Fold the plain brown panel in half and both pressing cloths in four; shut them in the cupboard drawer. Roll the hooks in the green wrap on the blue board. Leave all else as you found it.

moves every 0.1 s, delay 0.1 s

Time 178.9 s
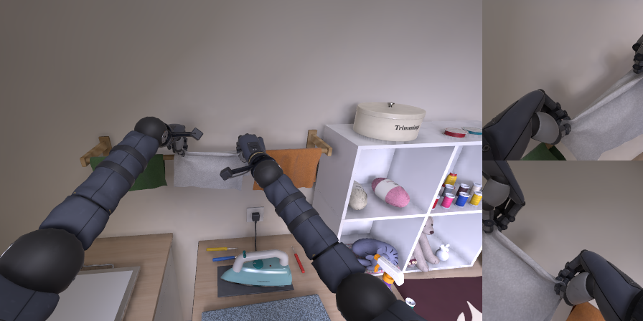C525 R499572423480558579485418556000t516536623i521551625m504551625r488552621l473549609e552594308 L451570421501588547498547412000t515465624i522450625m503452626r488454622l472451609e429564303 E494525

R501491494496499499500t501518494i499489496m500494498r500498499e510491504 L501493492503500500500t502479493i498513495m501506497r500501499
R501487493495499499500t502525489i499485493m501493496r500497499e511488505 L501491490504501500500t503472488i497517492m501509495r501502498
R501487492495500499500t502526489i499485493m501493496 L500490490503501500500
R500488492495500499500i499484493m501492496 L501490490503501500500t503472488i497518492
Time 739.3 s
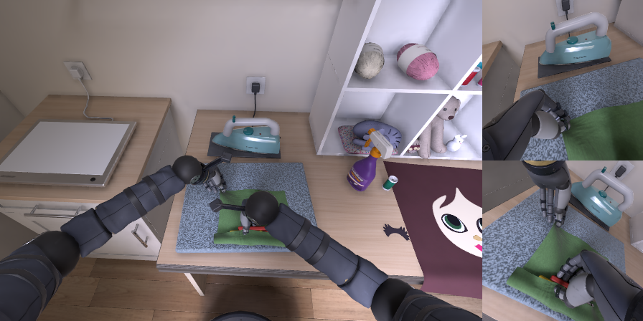C550 R502661319489596473503527596017t515531624i521563626m504564625r487565622l473565609e572622263 L483659353538591484514478404000t516459625i522448626m504452625r487453622l472451609e409606281 E500550

Rt500501500i500500499
hold
hold
R500500500499500500500t500498500i500503500m500502500r500502500l500503500
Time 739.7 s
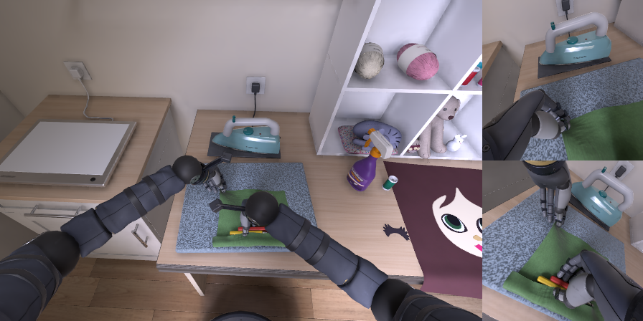C550 R501661319489596473503527596019t515529625i521563625m504564625r487564622l473566609e572622263 L483659354538591484514478404000t516459625i522448626m504452625r487453622l472451609e409606281 E500550

R500499500498500500500t500496500i500505500m500504500r500504500l500505500
R499499499
R499499497502500500500t500497500i500503500m500503500r500504500l500503500
R499500496503500500500t500497500i500503500m500503500r500503500l500503500
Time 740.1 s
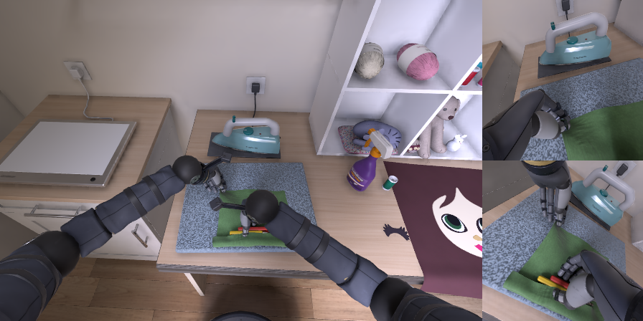C550 R501661319489595472503529596026t515526625i521568625m504567625r487568622l473570609e571622263 L483659354538591484514478404000t516459625i522448626m504452625r487453622l472451609e409606281 E500550

R499500496504500500500t500496500i500503500m500504500r500503500l500503500
R499500497504500500500t500496500i500503500m500504500r500503500l500504500
R499500497504500500500m500502500l500502500
R500500498504500500500t500499500
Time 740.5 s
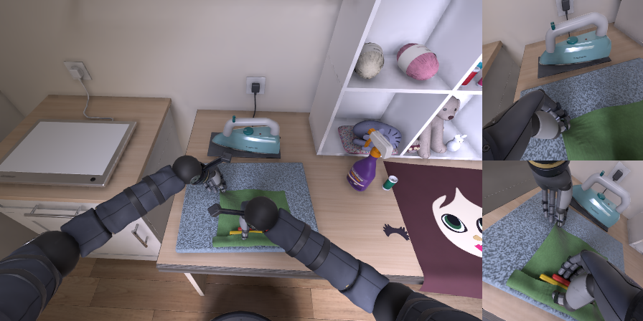C550 R501661318489597477503524597034t515522625i521571625m504572625r487571622l473574609e572623261 L483659354538591484514478404000t516459625i522448626m504452625r487453622l472451609e409606281 E500550

R500500498504500500500
R500501498505500500500
R500501499505500500500t500502500i500498500m500498500r500498500l500498500
R500501500t501506499i500499500m500499500r500495500l500494500
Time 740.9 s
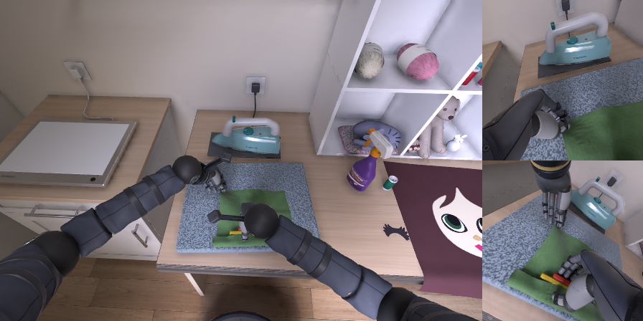C550 R501661317489598483503517598035t515521625i521572625m504572625r487573622l473575609e574623259 L483659354538591484514478404000t516459625i522448626m504452625r487453622l472451609e409606281 E500550

R500501502499500500500t501511498i500496499m500498499
R500502503498500500500t501516497i500494499m500497499r500497499
R500502502498500500500t500510497r500497499
R500501502498500500500t500509497i500494499m500496499r500497499l500498500
